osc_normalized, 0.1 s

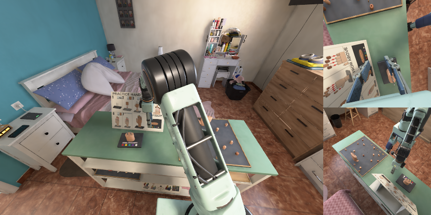R 506 260 991, 0 0 -100, -100 -4 0, 52. Base. Camera 5 142 1543, 76 6 -65, 8 -100 0

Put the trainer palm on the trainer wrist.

[0.050, -0.156, 0.025, 0.011, 0.000, -0.011, 0.24, 0.000, 0.000, 0.000]
